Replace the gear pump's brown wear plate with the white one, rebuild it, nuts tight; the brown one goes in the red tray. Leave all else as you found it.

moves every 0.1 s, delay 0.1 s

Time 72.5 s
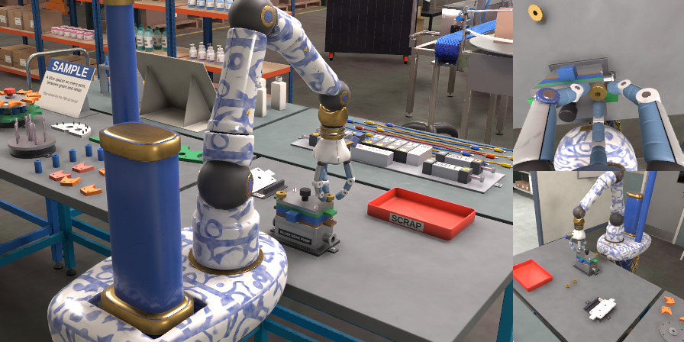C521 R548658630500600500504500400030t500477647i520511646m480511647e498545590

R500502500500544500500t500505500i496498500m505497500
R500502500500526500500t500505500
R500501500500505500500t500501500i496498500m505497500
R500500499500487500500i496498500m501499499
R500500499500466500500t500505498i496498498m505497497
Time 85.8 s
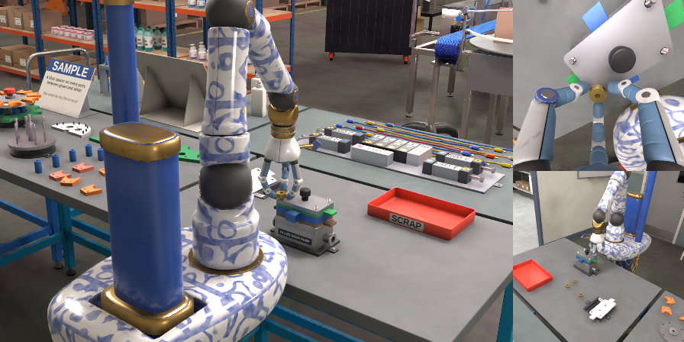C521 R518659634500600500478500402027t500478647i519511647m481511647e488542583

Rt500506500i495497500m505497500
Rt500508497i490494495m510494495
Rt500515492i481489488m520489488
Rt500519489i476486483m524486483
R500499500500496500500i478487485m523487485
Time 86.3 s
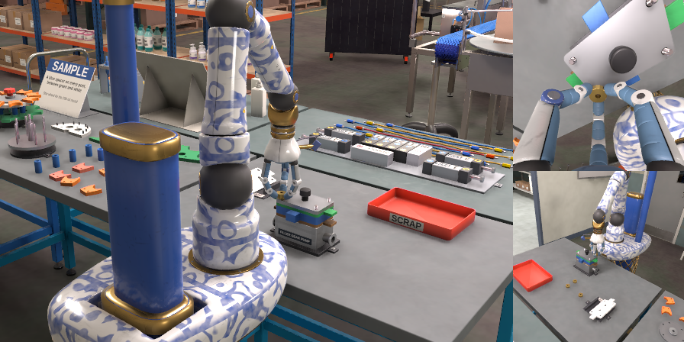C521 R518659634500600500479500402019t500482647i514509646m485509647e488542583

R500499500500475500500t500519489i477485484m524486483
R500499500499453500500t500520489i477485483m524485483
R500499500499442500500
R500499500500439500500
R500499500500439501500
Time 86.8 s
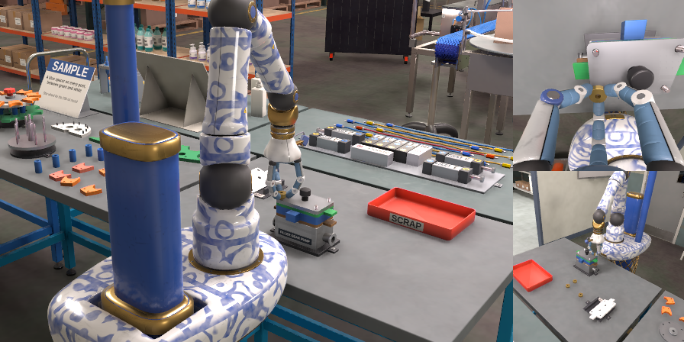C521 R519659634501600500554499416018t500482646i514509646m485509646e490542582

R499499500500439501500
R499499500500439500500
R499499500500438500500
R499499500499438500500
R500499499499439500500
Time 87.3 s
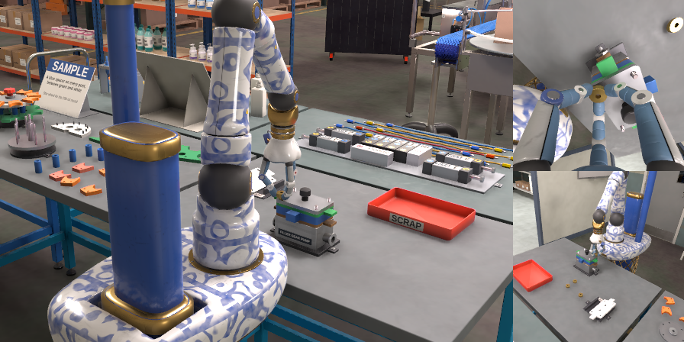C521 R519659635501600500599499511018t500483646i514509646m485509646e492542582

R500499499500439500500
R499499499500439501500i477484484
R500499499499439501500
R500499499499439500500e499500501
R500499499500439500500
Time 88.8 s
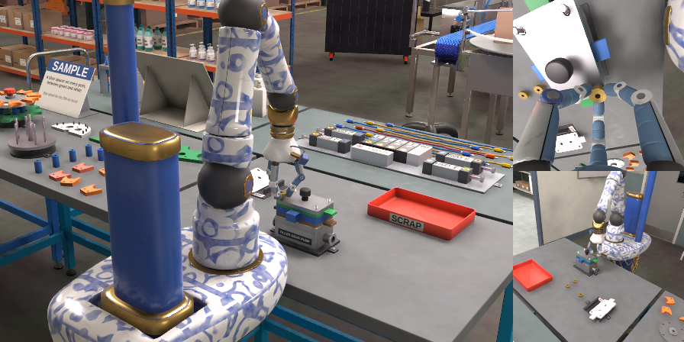C521 R518659634501600500404501472018t500482646i515508646m486509646e495541580

R500499500500441500500t500516492i483488488m518488488
R500499500500456500500t500505498i494496497m506496497
R500499500500473500500t500499500i501500500m499500500
R500499501500487500500t500499500i501500500m499501500
Rt500498500i501501500m499501500
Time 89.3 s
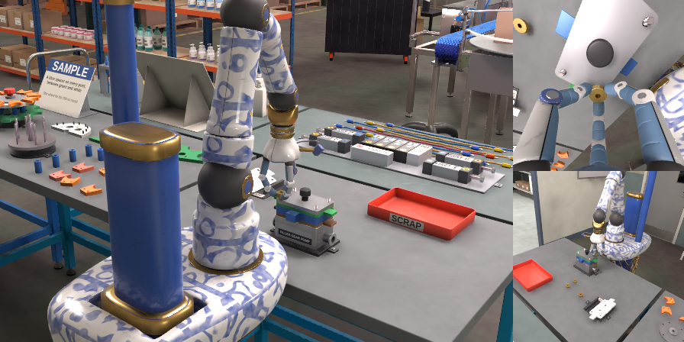C521 R519659634501600500443500418023t500480647i517510647m484510647e496541580

Rt500498500i501500500m498501500
R500500500t500497499i502500499
Rt500499500
R500500500500504500500i501500499
R500499500500525500500
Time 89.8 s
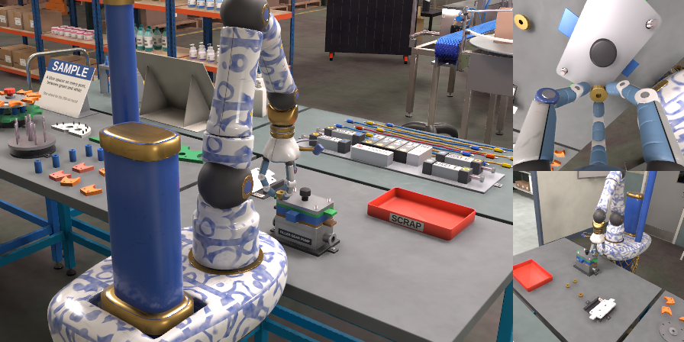C521 R518659635501600500442500418027t500478646i519510646m482511647e496541580

R501498499500547500500m499501500
R501497499500558500500t500499500i501501501m498501500
R500498500500561500500
R500498500500561500500
R500498500500561500500
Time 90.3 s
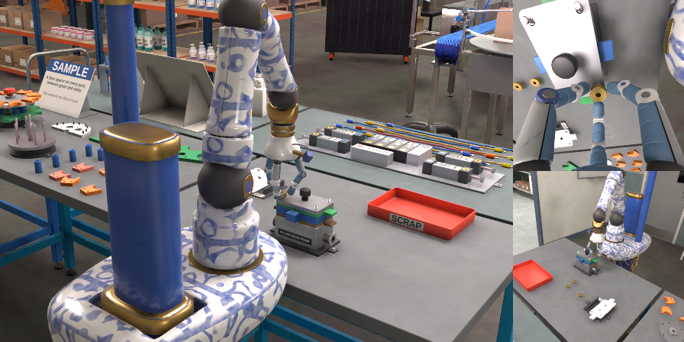C521 R519658634501600500400501503030t500477647i520511647m480512647e495541579

R500497500500561500500
R500497500500561500500
R500498500500561500500
R500498500500562500500
R500499500500561500500
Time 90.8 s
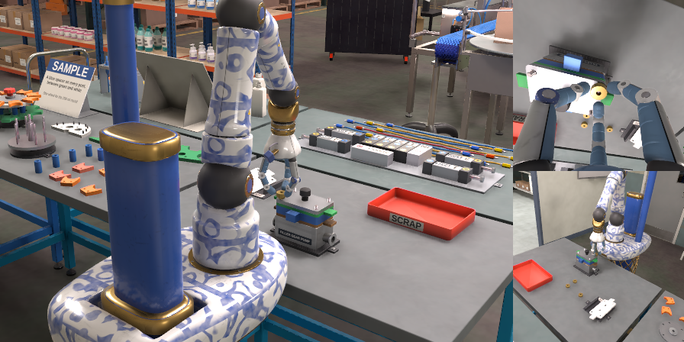C521 R519657634500600499459501591030t500477647i520511647m480512647e494541579

R500499500500561499500
R500500500500561499500
R500500500501561500500
R501500500501561500500
R500499500500561500500
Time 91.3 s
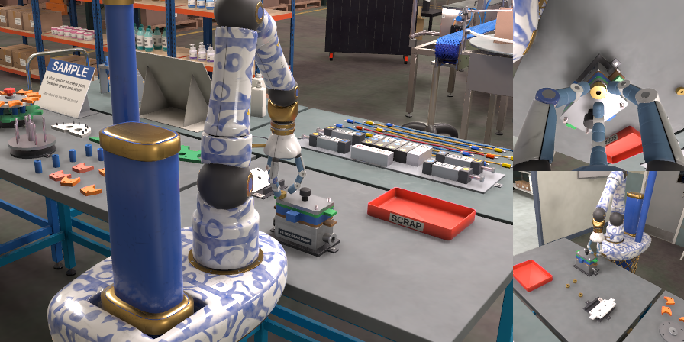C521 R519657634500600500563500578030t500477647i520511647m480512647e493541579

R500499500500561500500
R500500500500561500500
R500501499501562499500
R500502500501561499500
R500502500500561500500e495501503
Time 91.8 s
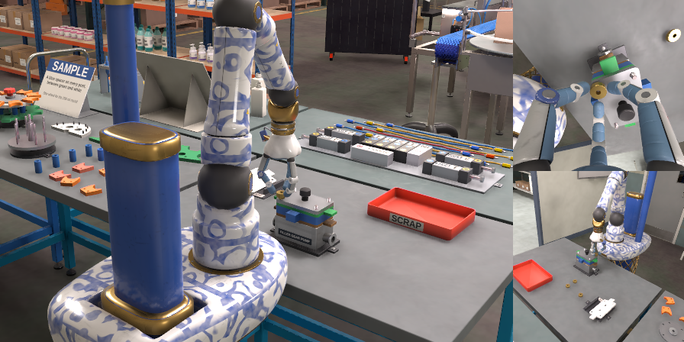C521 R518657634501600500598499479030t500477647i520511647m480512647e492541580

R501502500500561500500
R500502500500561500500
R500501499501561499500
R500502500501561499500
R500502500500558500500t500503500i497499500m502498500
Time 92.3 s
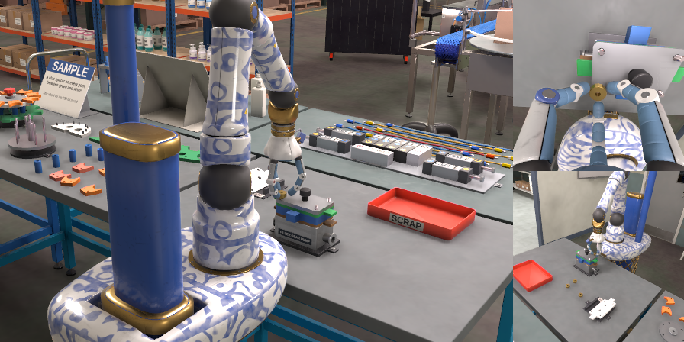C521 R518658634501600500524500403030t500477647i520511647m480512647e490542581

R500502500500544500500t500505500i495498500m504497500
R500501500500526500500t500505500
R500501500500505500500t500505500i495497500m505498500
R501501500500488500500t500503499i497498499m503499499
R500500500500467500500t500507496i491495495m509495495
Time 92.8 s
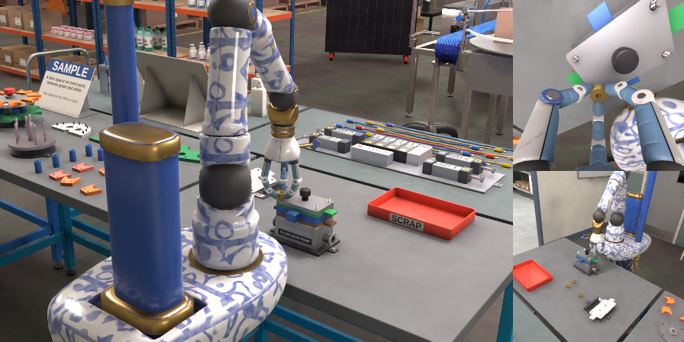C521 R519659635500600500489500401022t500481647i516510647m483509647e490542582

R500500499500449500500t500511494i486491491m515492491
R500500499500441500500t500513493i484490490m517491490
R500499500499440500500t500513494i485490491m517493491
R500499500499440500500m516494492
R500499500500440500500
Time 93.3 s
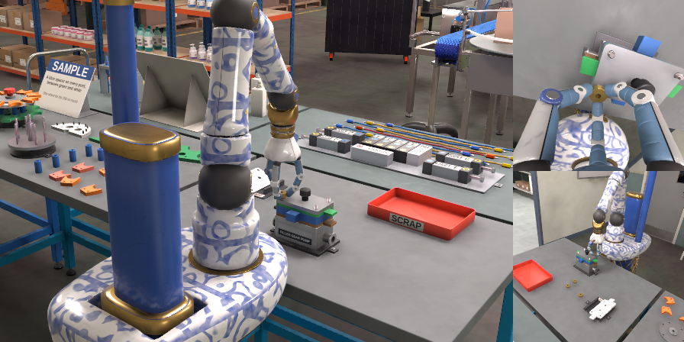C521 R518659635501600499578499438019t500482646i515509646m484508646e491542582

R500499499500441501500
R500499500499441501500
R500499500499440500500
R500499500500440500500
R500499500500440501500
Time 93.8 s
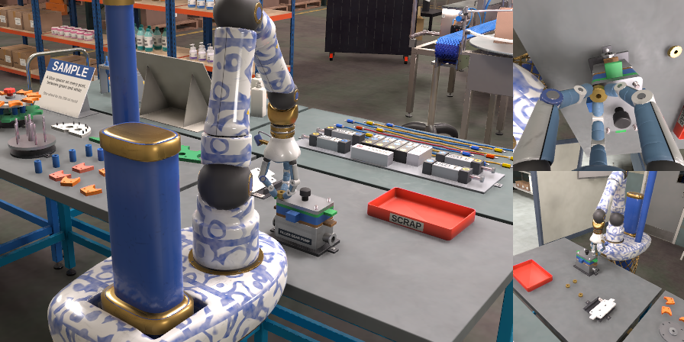C521 R518659634501600500592499540019t500482646i515509646m484508646e493542581

R500499500500440501500
R500500500500440500500
R500499500500440500500
R500499500499440500500t500512495i485489491m517494492
R500500500499440500500
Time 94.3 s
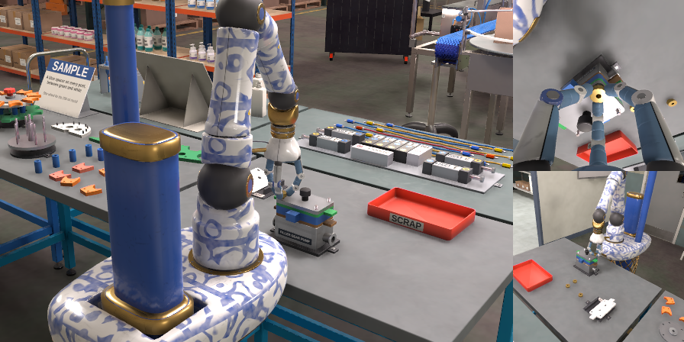C521 R519659634500600500508500600019t500482646i515509646m484508646e494542580

R500499500500440500500
R500499500500441500500
R500500500500440500500
R500500500499440500500
R500499500499440500500
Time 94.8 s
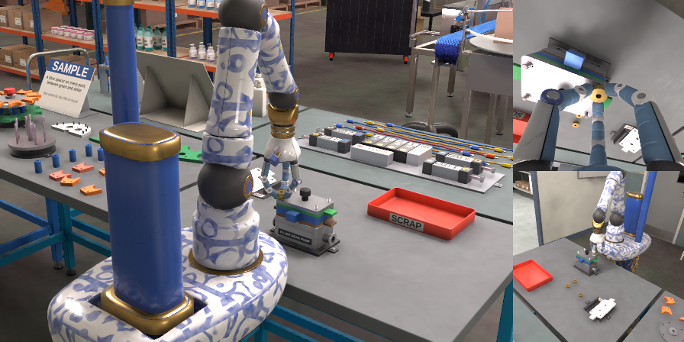C521 R519659634501600500415501553019t500482646i515509646m484508646e495542580

R500499500500440500500e499499501
R500500500500440501500
R499500500500440500500
R500499499500440500500
R500499499500443500500t500509496i488492494m512496495
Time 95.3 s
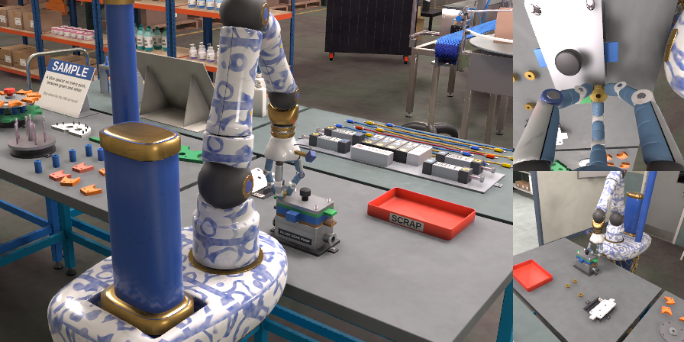C521 R519659635501600500414500450019t500482646i515509646m484508646e496541580

R500500500500458500500t500503498i496497498m504499498
R500500500500474500500t500499500i501500500m499500500
R500500499500487500500t500499500i501500500m499501500
Rt500498500i502501500m499501500
R500500500t500498500i502501500m499502500
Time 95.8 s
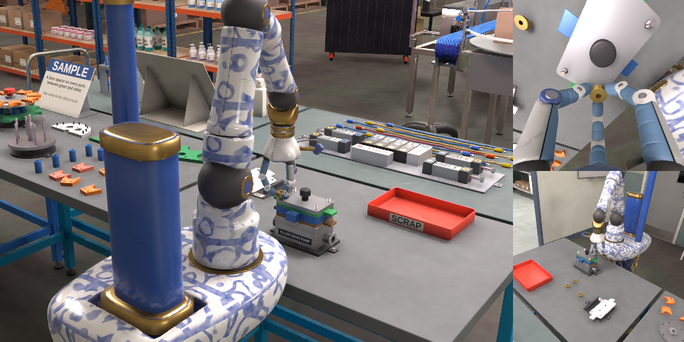C521 R519659634501600500444500417024t500480647i517510647m482509646e496541579

Rt500497500i502501500m498502500
R500499500500505500500t500498500
R500499500500525500500i502501500m499501500
R500498500500547500500
R500498500500558500500
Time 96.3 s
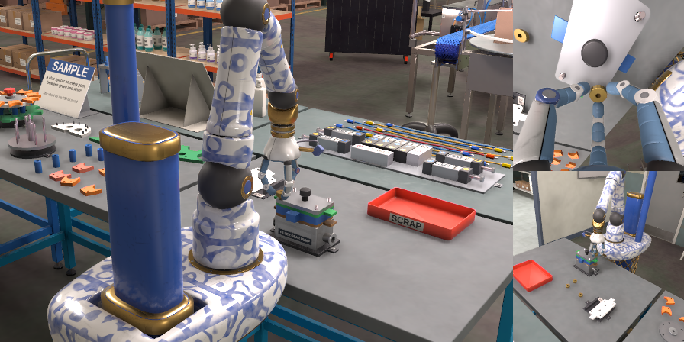C521 R519658634501600499419500441029t500477647i519511647m480511646e496541579

R500497500500561500500
R500498500500561500500
R500498500500561500500
R500498500500561500500
R501497500500561500500
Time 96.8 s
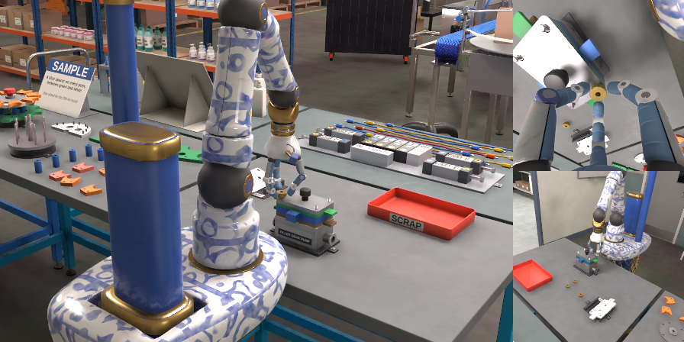C521 R519657634500600500411500546029t500477647i520512647m480511646e495541579

R500497500500561499500
R500498500500562499500
R500499500500561500500
R500499500501561500500
R500500500500561500500
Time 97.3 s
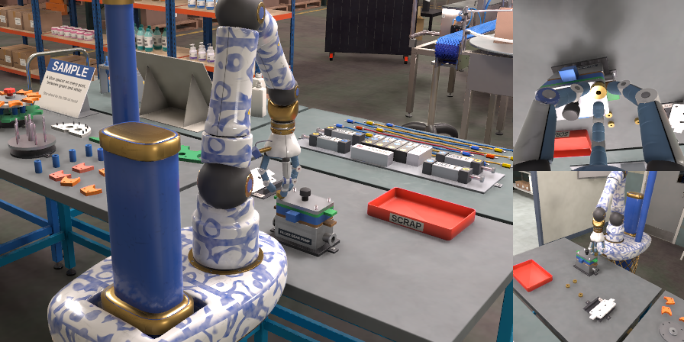C521 R519656635501600500501500600029t500477647i520512647m480511646e493541579

R500500500500561500500
R501500500500561500500
R500500499501561500500
R500500499501561500500
R500500500500561500500
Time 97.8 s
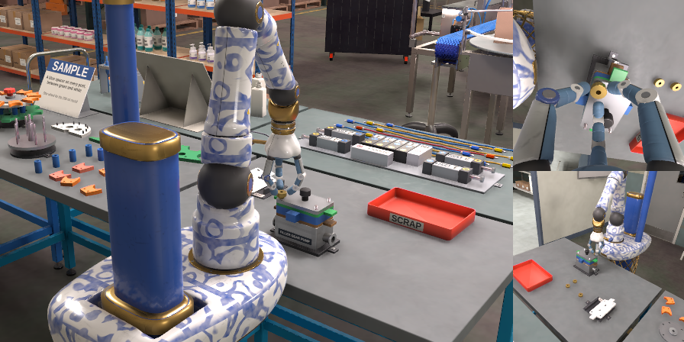C521 R519656634500600500590500543029t500477647i520512647m480511646e493541579

R500500501500561500500
R500501500500562499500
R500502499500561499500
R500502500500561500500
R500502500501561500500
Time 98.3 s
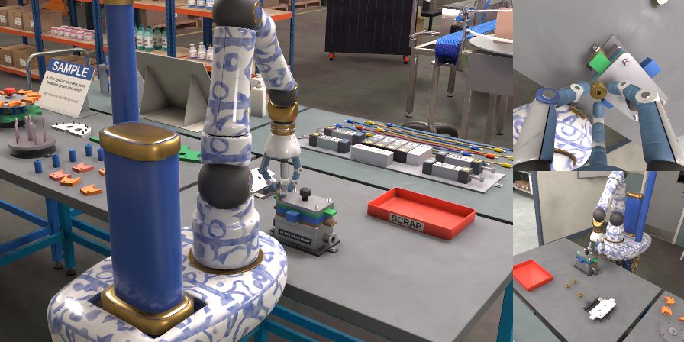C521 R519657634500600499579499439029t500477647i520512647m480511646e492541580

R500502500501561499500
R500502500500561499500
R500502500500558500500t500503500i497498500m502499500
R501502500500544500500t500505500i495497500m504498500
R500501500500526500500
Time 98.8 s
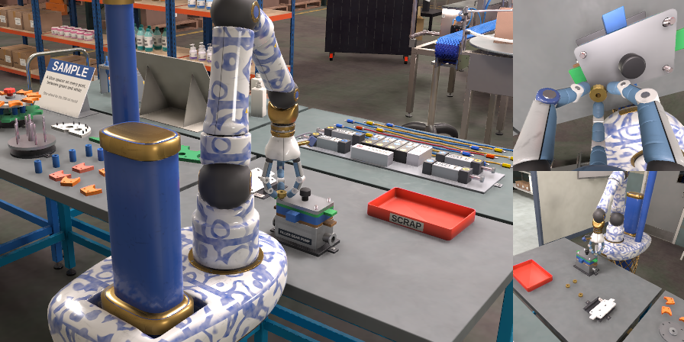C521 R519658634500600499490499401026t500480647i518510647m482510647e491541582

R500501500500506500500t500499500i495497500m504498500
R500500500500487500500t500503499i497498499m503498499
R500500499500465500500t500508497i490495495m508495496
R500500500500448500500t500511496i488493493m511494494
R500500500500441500500t500511495m512494493
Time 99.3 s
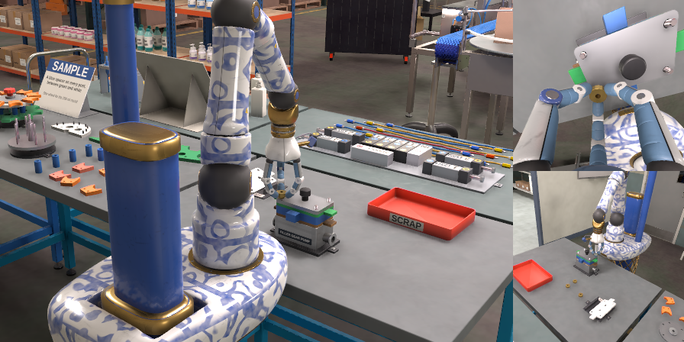C521 R519659635501600500526499403020t500481647i515509647m483509646e491541582

R500499499500439500500t500511495i488492493m514493493
R500499499499439500500t500512494i486491492m515493492
R500500499499439500500t500513494i485491491m516492492
R500499499499439501500m515492492
R500499499500439501500
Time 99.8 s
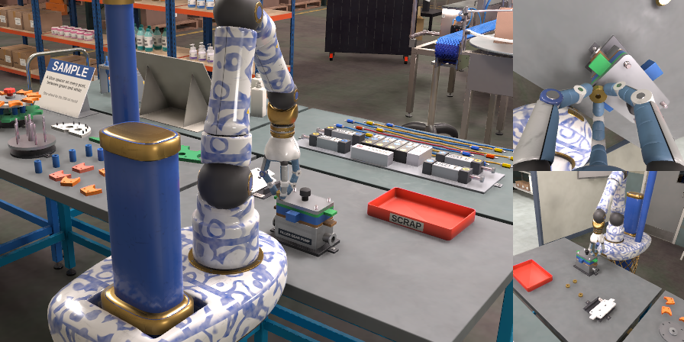C521 R519659635501600499598499479019t500482646i515508646m485509646e493541581

R500500499500439501500
R500499499500439500500
R500499499499438500500
R500499499499438500500
R501499499500439500500
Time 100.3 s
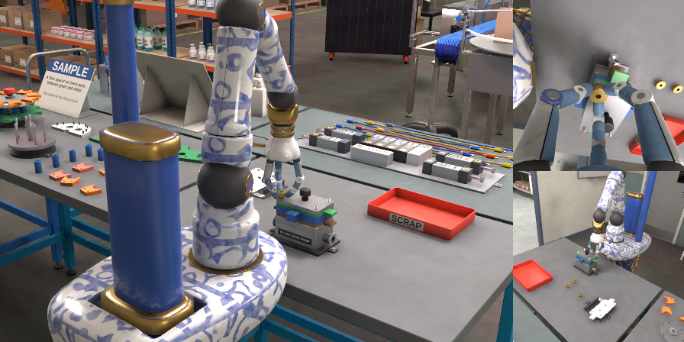C521 R518659635501600499562500579019t500482646i515508646m485509646e494541580

R501499499500439501500
R501499500499439500500
R500499500499439500500
R500499500500439500500e498500500
R501499500500438500500
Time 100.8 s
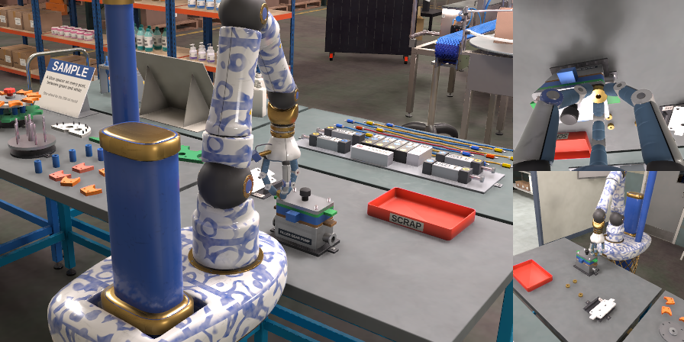C521 R519659634500600499458501591019t500482646i515508646m485509646e495541580

R500499500500439500500
R500499500500439500500
R500499500500439500500
R500499500500438500500
R500499500500439500500i484492491m514490491
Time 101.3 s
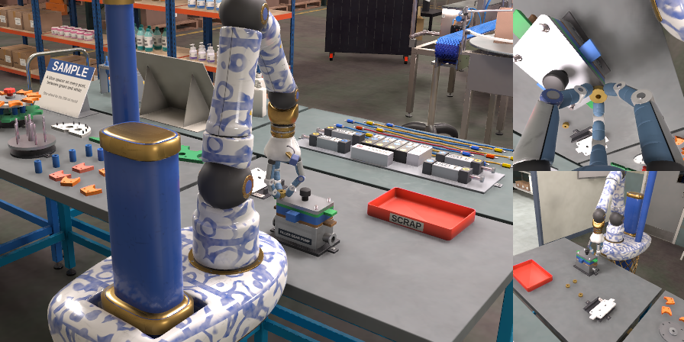C521 R519658634501600500400501502019t500482646i515508646m485509646e496541579

R500499500500439500500
R500498500500439500500
R500498500500443500500
R500498500500464500500
R500499500500486500500
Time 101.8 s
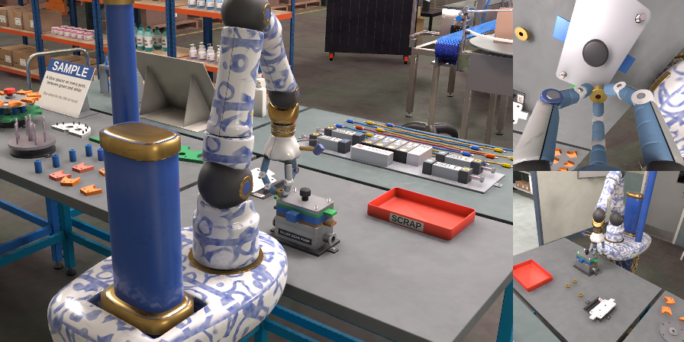C521 R519658634500600500442500419019t500482646i515508646m484509646e496541578

Rt500510495i487494493m513492493
Rt500508497i489495495m510493495
R500498500
R500493500500501500500t500508496
R500488501500504500500t500509496i490495495
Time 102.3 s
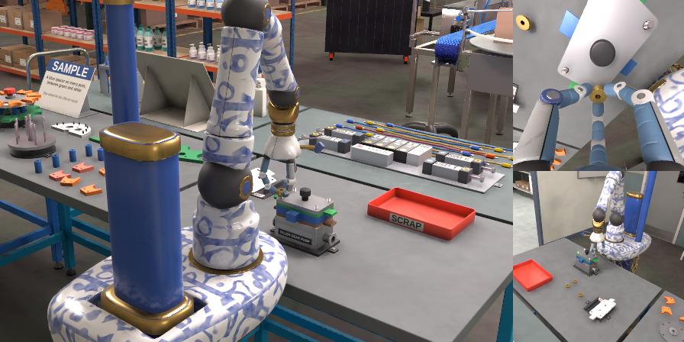C521 R519657634500600500443500418020t500482647i515509646m484509646e496541578

R500488501500511500500
R500491501500517500500
R500494502500520500500i489494494m512493494
R500495504500521500500t500511495i487493493m513492493
R501496508500531500500t500512494i486492492m515492492
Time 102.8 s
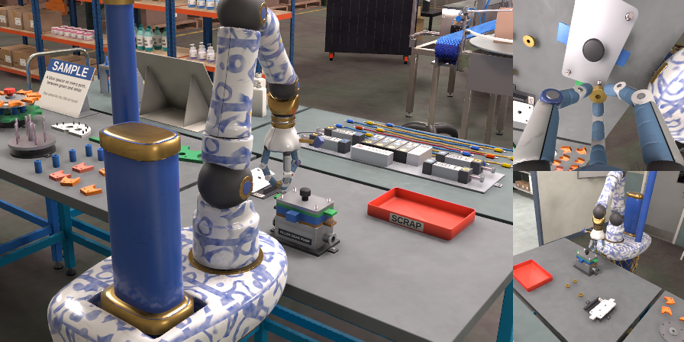C521 R519652635501600500422500437020t500482646i515509646m484509646e495540576

R501496511500542500500i485492492m516491491
R502497514500551500500t500512494
R502499517500555500500
R502501521500556500500
R502502523500557500500
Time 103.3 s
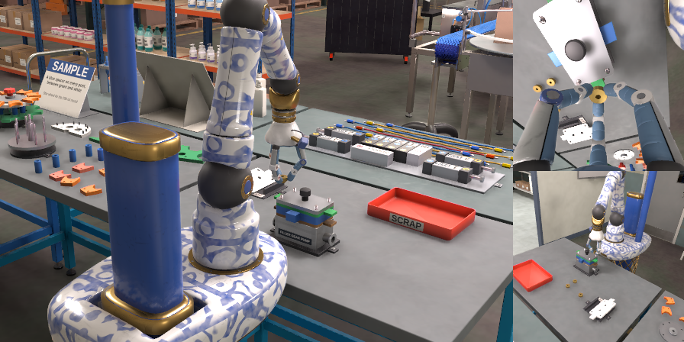C521 R520651643501600499402501522019t500482646i515508646m484509646e497542582

R503503525500557500500
R503505528501557500500
R504507535501557500500
R505510542501556500500e500517538
R505515547500548499500
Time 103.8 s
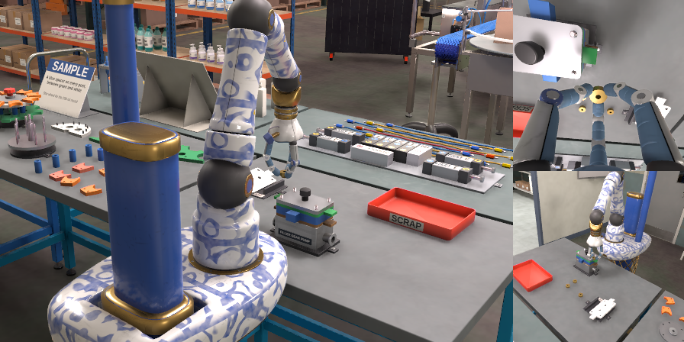C521 R522654660500600499469501595019t500482646i515509646m484509646e499548597

R505519549500538499500
R505523545501525500500
R505526538502515500500
R503522526501508500500
R502516516
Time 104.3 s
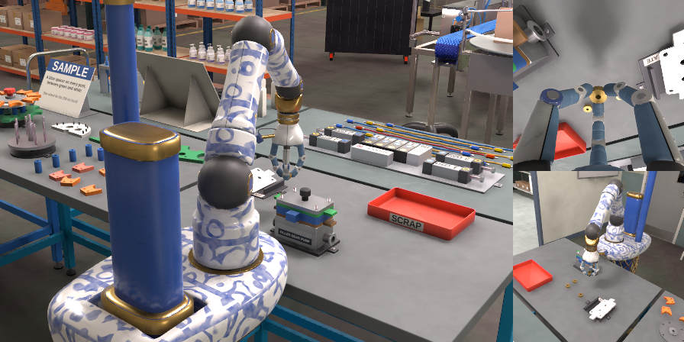C521 R524666682500600499511501599019t500482646i515509646m484509646e500562617

R502517511501501500500
R502522512t500508497i490495495m511493494
R501533512501501499500
R501539511i489495495m512493494
R501534506t500510496i487494494m514492493
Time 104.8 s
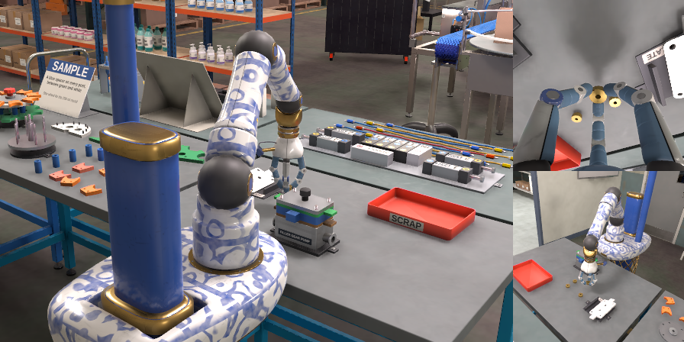C521 R525680688501600499513501599020t500482646i515509646m484509646e502572626

R501523503t500512495i486493493m515491492
R500511500t500512494i485492492m516491491
Rt500508496i490495495m511493494
hold
hold
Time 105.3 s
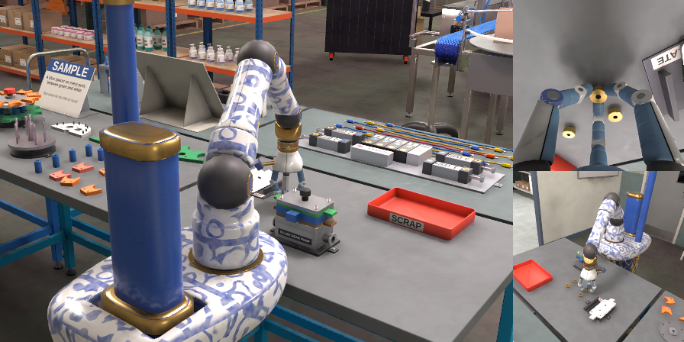C521 R525686689501600500513500599020t500482646i515509646m484509646e503575628

hold
R500501499500500501500
R500503499
R500504500
R500503500
R500503500
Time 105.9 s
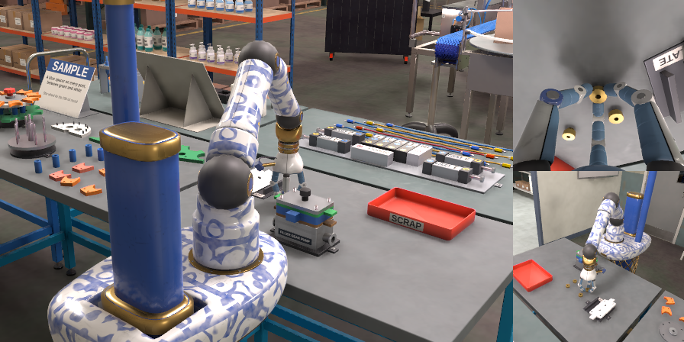C521 R525688689500600499513501599020t500482646i515509646m484509646e503576629

R500504500
R500499500t500509496i489494494m512493494
Rm513493493
R500500500
Ri488494494
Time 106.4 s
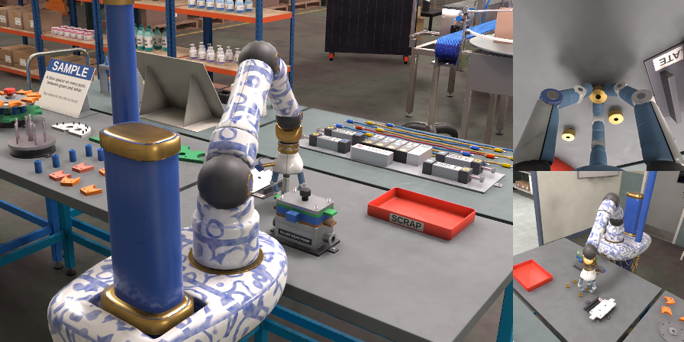C521 R525688689500600500513501599020t500482646i515508646m484509646e503576629

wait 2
Rt500507497i491496496m509494495
Rt500502499i497498499m503498499
Rt500499500i501500500m499500500
Rt500499500i501501500m499501500
Rt500498500i502501500m499501500
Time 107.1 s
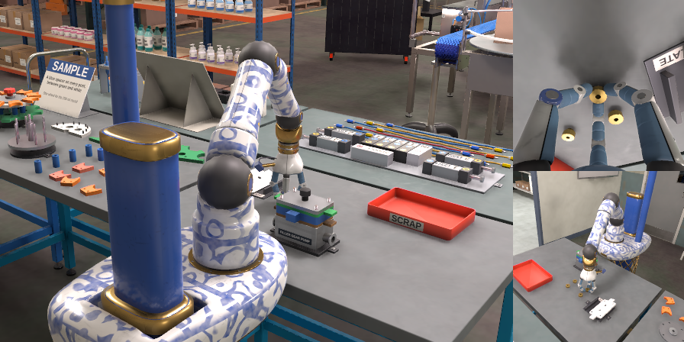C521 R525688689500600500513500599023t500480646i516509646m482510646e503576629

Rt500498500i502501500m498501500
Rt500496500i503502500m497502500
Rt500497500i503502500
Ri503502500
Rt500498500i503502500
R500499500
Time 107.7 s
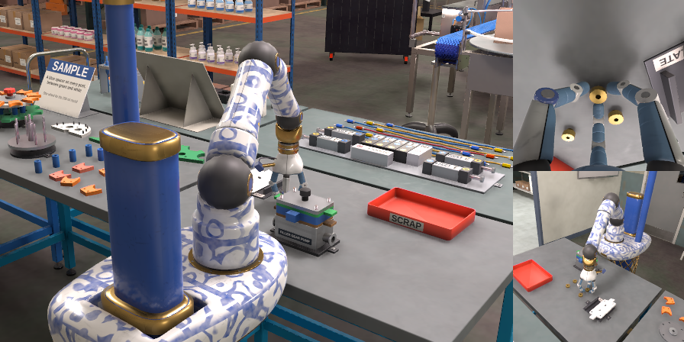C521 R525688689500600500513500599031t500476646i520511646m479512646e503576629

R500493500m499500500
R500486500501501500500t500497500i502501500m497502500
R500479499501502500500i502501500
R500474498500503500500
R501476497
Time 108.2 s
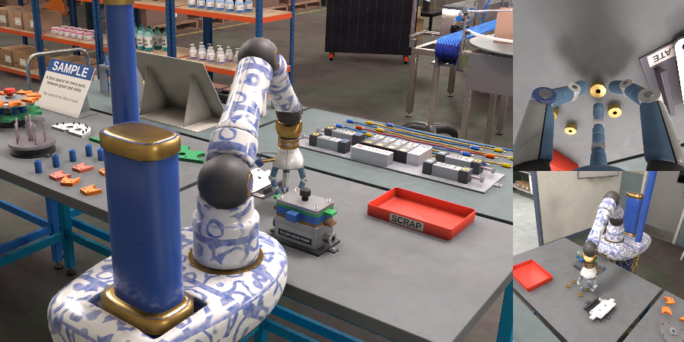C521 R525681688500600500515500599038t500473646i523513646m477513646e502571625

R501481496500503500500
R502482494500503500500
R502480490499504500500
R503473481499506500500
R504468472500508500500
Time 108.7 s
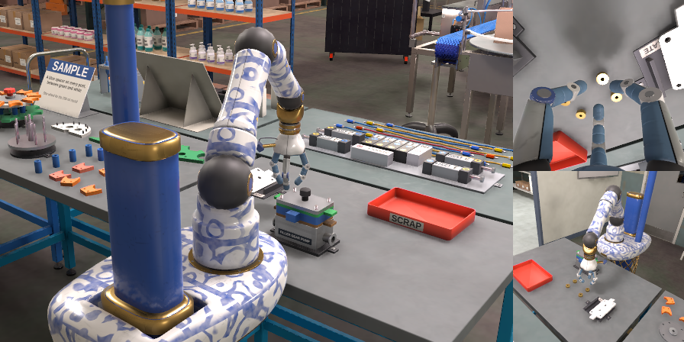C521 R526670685500600500521500598039t500473646i523513646m476514646e501564619

R506467462500510500500
R507471457499512500500
R507475454499514501500
R508478451499516500500
R508481450499520500500
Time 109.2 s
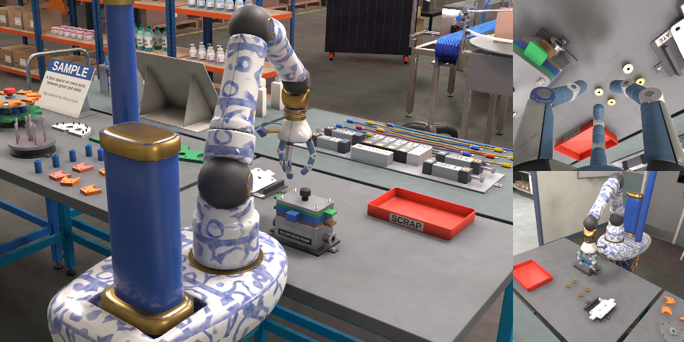C521 R529655663500600501541499591039t500472646i523513646m476514646e498549599

R508484450499525500500
R508487450499531500500
R508490452499534500500
R506495461499532500500
R505501472499527500500
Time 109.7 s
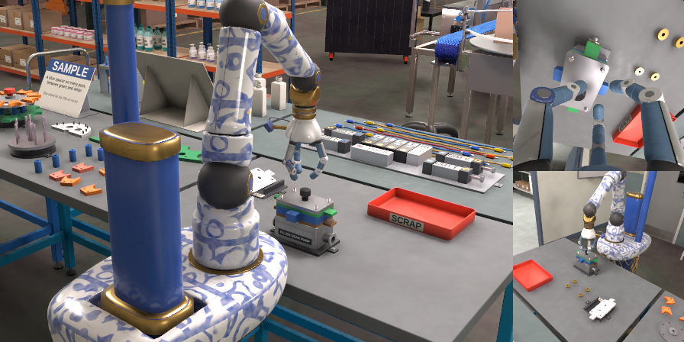C521 R532648638500600501580499559039t500472646i523513646m476514646e494541580

R503505485499519500500
R501506493499512500500
R500504498
hold
R500500500500500500500
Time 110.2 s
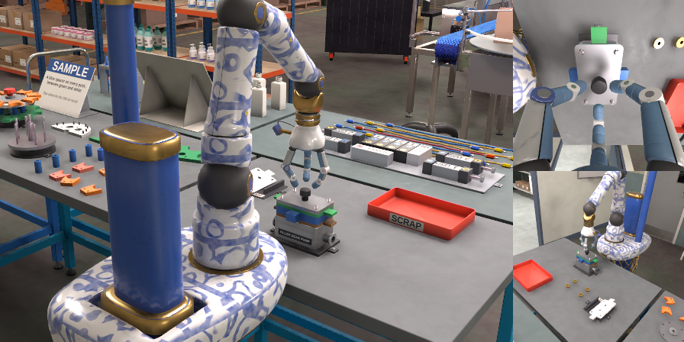C521 R533650632500600500593500538039t500472646i523513646m476514646e494541579

hold
R500501500
R500506500
R500511500
R500514500
R500513500
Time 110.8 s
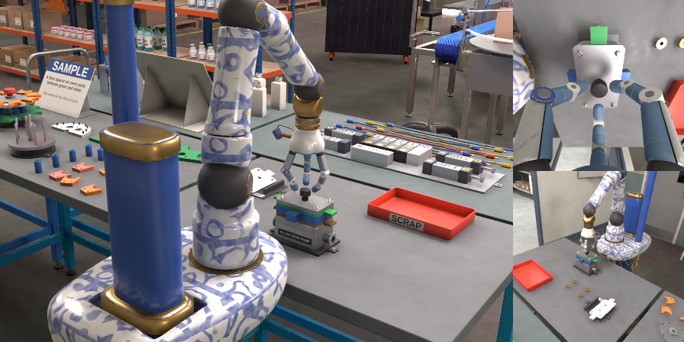C521 R533654632500600500593500537039t500472646i523513646m476514646e495542581

R500508500
hold
hold
Rt500502500i498499500m502499500
Rt500504500i496498500m503498500
Rm503498500
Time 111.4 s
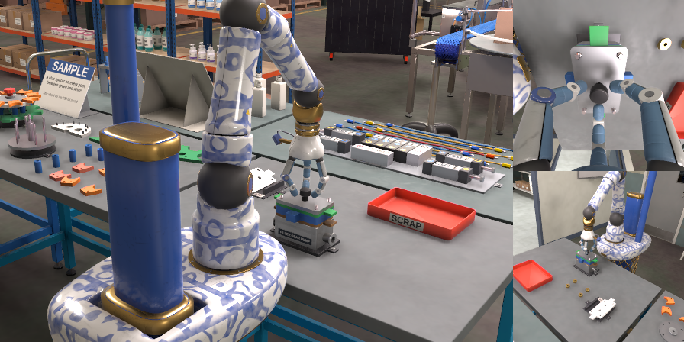C521 R533656632500600500593500538036t500474646i522513646m477513646e495542583

Rt500504500i496498500m503498500
Rt500504500i496498500m503498500
Rt500504500i496498500m503498500
Rt500504500i496497500m504498500
Rt500504501i500500499
